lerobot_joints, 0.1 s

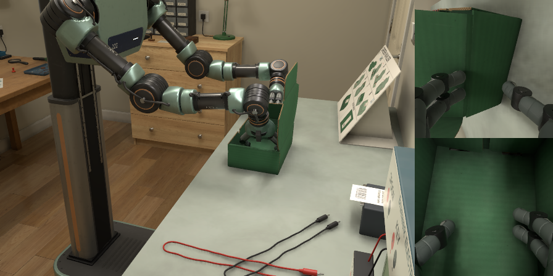R joints 42 -8 54 24 -93 0, 622 -42 22, 0 50 -86, 99 11 7, 69, tips 0 -44 145, 12 42 146, -12 43 147. L joints 35 9 59 67 -89 -85, 621 113 68, 12 -86 -50, -7 49 -87, 44, tips 0 31 146, 12 -30 146, -12 -30 146. Torso joints 732. Base. Camera 872 -1244 601, -31 86 -41, 94 34 0
{"right_j1.pos": 42.5, "right_j2.pos": -8.3, "right_j3.pos": 53.7, "right_j4.pos": 24.1, "right_j5.pos": -92.9, "right_j6.pos": 0.3, "right_grip.pos": 55, "right_thumb_x.pos": 0.0, "right_thumb_y.pos": -43.8, "right_thumb_z.pos": 145.4, "right_index_x.pos": 11.5, "right_index_y.pos": 42.3, "right_index_z.pos": 146.5, "right_middle_x.pos": -11.5, "right_middle_y.pos": 42.8, "right_middle_z.pos": 146.6, "left_j1.pos": 35.3, "left_j2.pos": 8.5, "left_j3.pos": 58.7, "left_j4.pos": 67.0, "left_j5.pos": -89.2, "left_j6.pos": -84.6, "left_grip.pos": 35, "left_thumb_x.pos": 0.0, "left_thumb_y.pos": 31.2, "left_thumb_z.pos": 145.7, "left_index_x.pos": 11.5, "left_index_y.pos": -29.5, "left_index_z.pos": 146.0, "left_middle_x.pos": -11.5, "left_middle_y.pos": -29.8, "left_middle_z.pos": 146.2, "t1.pos": 732.4, "forward.pos": 0.0, "left.pos": 0.0, "turn_left.pos": 0.0}

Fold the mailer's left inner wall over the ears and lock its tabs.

{"right_j1.pos": 42.1, "right_j2.pos": -8.1, "right_j3.pos": 52.2, "right_j4.pos": 24.0, "right_j5.pos": -91.1, "right_j6.pos": -0.7, "right_grip.pos": 58, "right_thumb_x.pos": 0.0, "right_thumb_y.pos": -44.4, "right_thumb_z.pos": 145.8, "right_index_x.pos": 11.5, "right_index_y.pos": 42.7, "right_index_z.pos": 146.5, "right_middle_x.pos": -11.5, "right_middle_y.pos": 49.5, "right_middle_z.pos": 146.8, "left_j1.pos": 39.0, "left_j2.pos": 5.1, "left_j3.pos": 57.7, "left_j4.pos": 59.6, "left_j5.pos": -93.2, "left_j6.pos": -84.1, "left_grip.pos": 36, "left_thumb_x.pos": 0.0, "left_thumb_y.pos": 31.3, "left_thumb_z.pos": 145.6, "left_index_x.pos": 11.5, "left_index_y.pos": -32.8, "left_index_z.pos": 146.7, "left_middle_x.pos": -11.5, "left_middle_y.pos": -30.0, "left_middle_z.pos": 146.1, "t1.pos": 731.6, "forward.pos": 0.0, "left.pos": -0.1, "turn_left.pos": 0.0}
